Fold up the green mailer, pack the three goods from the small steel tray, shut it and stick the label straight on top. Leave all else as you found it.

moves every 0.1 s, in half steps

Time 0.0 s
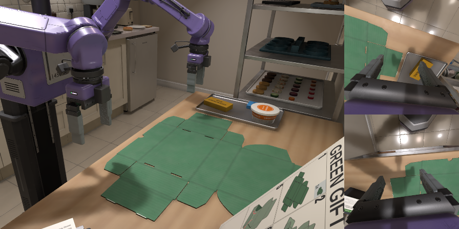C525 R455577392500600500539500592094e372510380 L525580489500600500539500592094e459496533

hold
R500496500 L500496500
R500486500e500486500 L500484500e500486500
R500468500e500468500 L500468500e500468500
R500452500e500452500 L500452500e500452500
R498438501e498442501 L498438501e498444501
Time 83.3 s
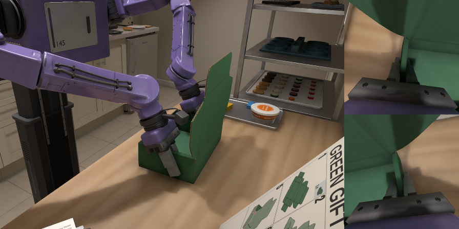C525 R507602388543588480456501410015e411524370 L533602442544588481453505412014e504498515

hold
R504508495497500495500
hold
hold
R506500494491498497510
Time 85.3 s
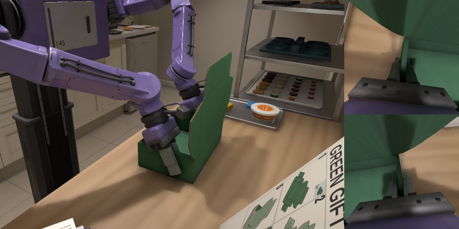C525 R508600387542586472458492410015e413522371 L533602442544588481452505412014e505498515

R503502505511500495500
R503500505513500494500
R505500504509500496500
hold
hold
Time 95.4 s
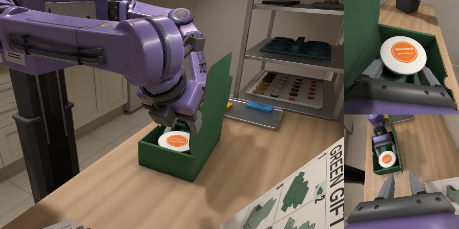C525 R508556366530576557589501453040e418513374 L508600410465556425410500543086e509526521

L497518499
hold
hold
L500506500500500500510
L502508503
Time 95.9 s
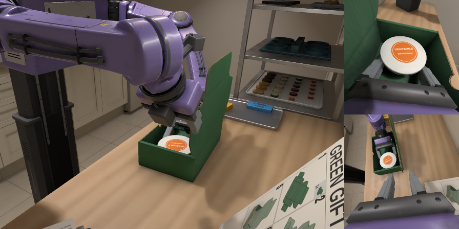C525 R508556366530576557589501453040e418513375 L508602410465556425409500542086e509528521

L507506514
L512498526
L515496533
L513488530
L509452521e509468525
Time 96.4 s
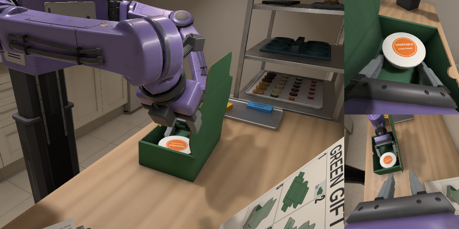C525 R508556366530576557589501453040e418513375 L510602414465556425409500542094e510527525

L504416514e509442532
L509410525498494501500e511440550
L516430549495488503497
L526446583491478504500
L537448607486468504492
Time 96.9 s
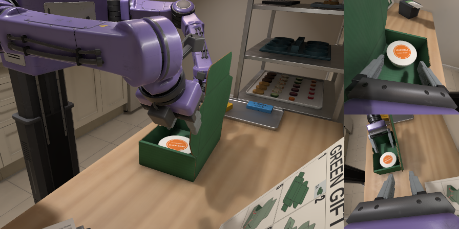C525 R508556366530576557589501453040e418513375 L512588422469554422407500537091e512518537

L542450618486450504500
L541456617488434503495
L533468598489422502500
L528480580493414500500
L525490567499408503500
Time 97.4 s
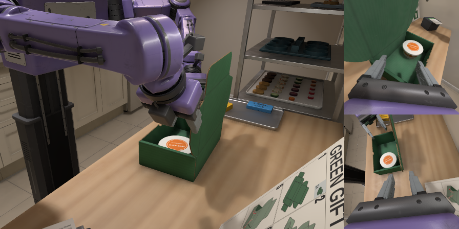C525 R508555367530576557589501454040e418513375 L520580444507546412400500492079e507515565

L526494565506408506500
L527498571518410517500
L527502581531418525500
L527504588544428538500
L526504591552438550505
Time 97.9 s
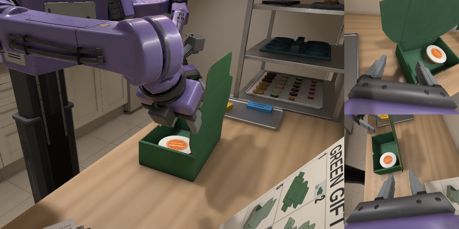C525 R508556366530576557589501453040e418513375 L525579456547557432420496441079e505508568

L527502592557448558500
L530498593558454563506
L543494594555458562500
L563492593548464559504
L592496581537476545500
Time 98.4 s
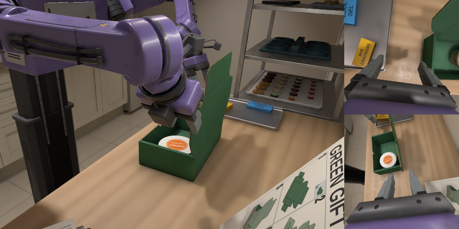C525 R508556366530576557589501453040e418513375 L534579478531593481450499414093e503494564

L616500567524488530500
L633504556514496515500
L641506554510498508500
L642508553508500504500
L644508551505500504500
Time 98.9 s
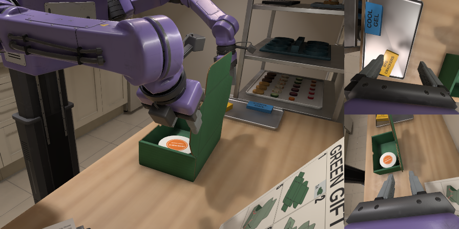C525 R508556366530576557588501453040e418513374 L560580490517598494454503411093e506497558

L644508551505500504500
L641508551506500501500
L625506545506500501500
L600506535
L562502521
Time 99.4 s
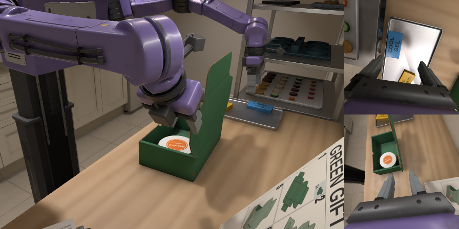C525 R508556366530576557588501453040e418513374 L585582499514599498454504411093e510506545

L531500511
hold
L504500502502500499500
hold
hold
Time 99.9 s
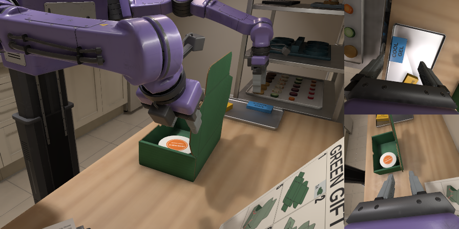C525 R508556366530576557589501453040e418513375 L590582501515599498454505411093e511508542

hold
L503518501
L507538503
L509566503500502500500
L514582503
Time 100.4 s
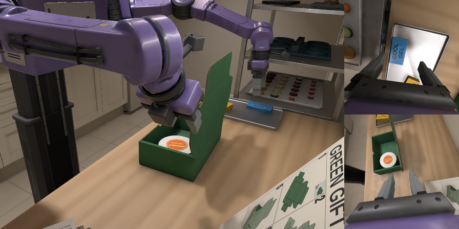C525 R508556366530576557589501453040e418513375 L591587502514599499454505411093e511511540

L513584501
L513576501
L509558499499500498500
L506542498
L503524498
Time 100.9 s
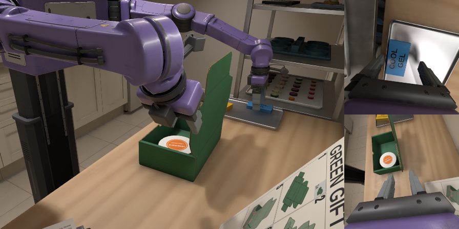C525 R508556366530576557589501453040e418513375 L594601502514599498453505412093e511522534

L499512496500500500468
L497504492
L496500493
L497500495
hold
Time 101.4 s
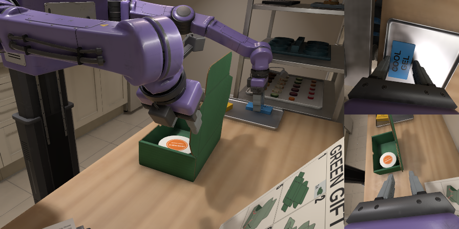C525 R508556366530576557589501453040e418513375 L593603501514599498453505412061e511524533

L499500498
hold
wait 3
L499504498
L499506498500500500468
L499508498
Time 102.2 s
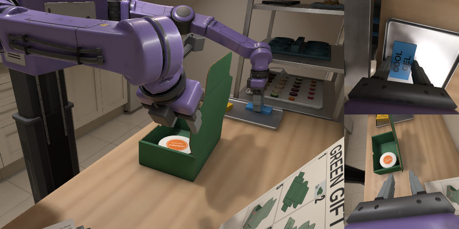C525 R508556366530576557589501453040e418513375 L593603500514599498453505412054e511524532

hold
hold
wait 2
L499478498
L493452497
L471424488
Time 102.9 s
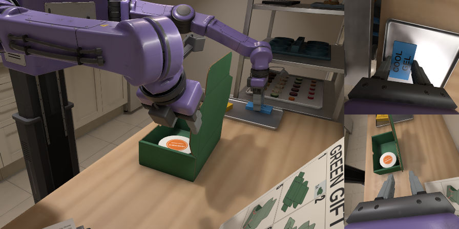C525 R508556366530576557589501453040e418514375 L593602500514599498453505412054e512522534

L434416479
L398426469498498501500
L374446461497498502500
L361462455
L357470453495498503500
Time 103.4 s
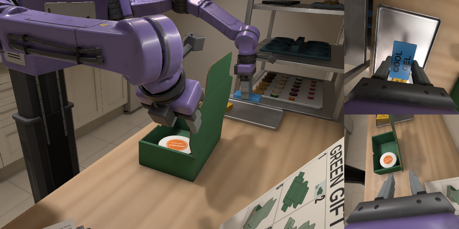C525 R508556366530576557589501454040e418513375 L574588494515599497454504411054e509504550

L356470451
L356472451
L357472446498498504500
L361474441498498504500
L372478426498498504500e494466473
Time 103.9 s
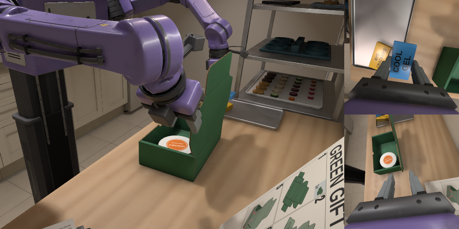C525 R508556366530576557589501454040e418513375 L545582483514599495455501411054e506495556

L386482407
L406488387498498501500
L423494371
L436500363498498501500
L443504358498498501500
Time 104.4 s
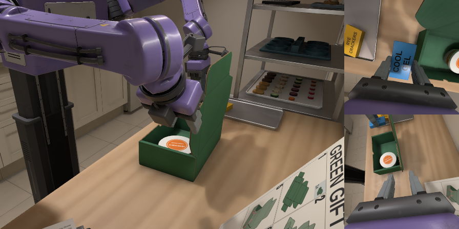C525 R508556366530576557589501453040e418513375 L527579461513599495456501410054e506491539

L449510357
L455520362
L466556390
L479592428
L490608463
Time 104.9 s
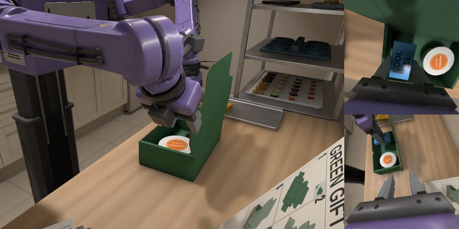C525 R508556366530576557588501453040e418513374 L518587436513599495457501410054e505498515

L498602487
L501582497
L501562502499500498516
L500538500
hold
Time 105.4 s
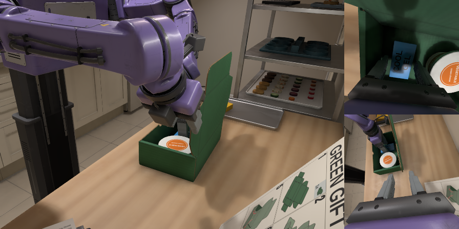C525 R508556366530576557589501453040e418513375 L518603434513599494457500410070e505508510

hold
L501502502
hold
hold
hold
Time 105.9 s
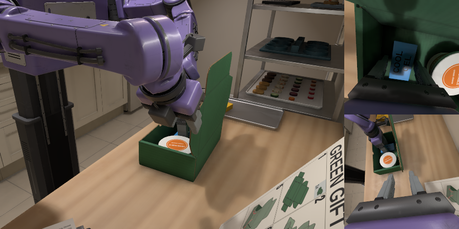C525 R508556366530576557589501453040e418513375 L518604434513599494457500410070e505508510

L498472501
L495442503
L491402508
L490380518
L503384548498504497500
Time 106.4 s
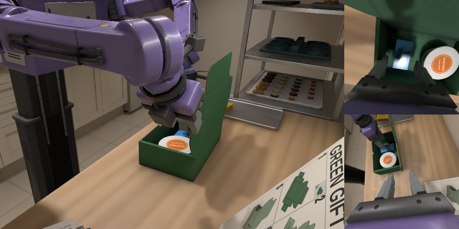C525 R508556366530576557589501454040e418513375 L517592435513599494457500410070e505501514

L521404582495508492500
L540440615493512486500e506442630
L552468633492514484503e502460642
L557486642492514484500e497476648
L557494642492516484500
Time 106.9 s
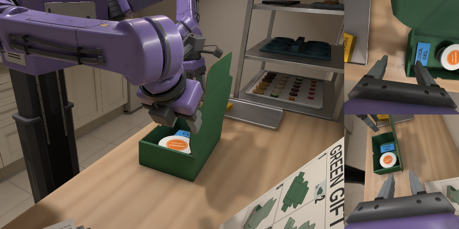C525 R508556366530576557589501454040e418513375 L524579456522597487450500413073e506490539

L557498642493516486500
L557502642494516487500
L562508641497514492500
L563516640499514498500
L565522639501514502500
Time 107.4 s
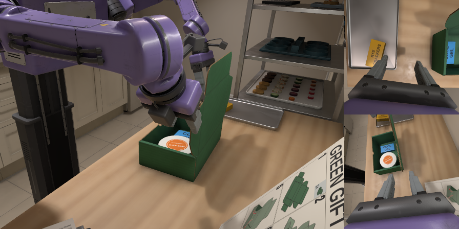C525 R508556366530576557589501454040e418513375 L538579488527594480440500420073e500494570

L565526635502514503500
L556524619504512502500
L547520596505508504500
L529514562504506502500
hold
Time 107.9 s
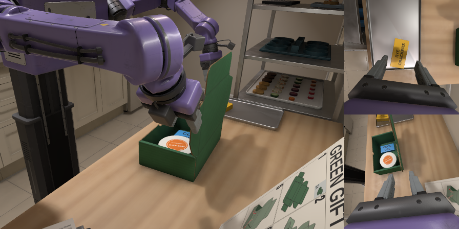C525 R508556367530576557589501453040e418513375 L548583508524595479435500424073e493503586

hold
hold
hold
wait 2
L502518499
L505538497
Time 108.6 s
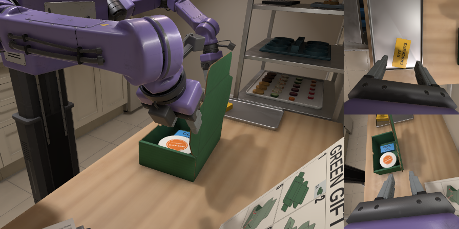C525 R508556366530576557589501453040e418513375 L548584509524595480434500425073e492504586

L510566493
L513582491
L515584490
L514572488
L512554490
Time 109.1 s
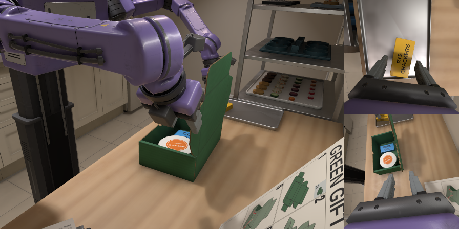C525 R508556366530576557588501453040e418513374 L551599507523595480434500425073e498505579

L509540492
L506524494
hold
hold
L500500500500500500460
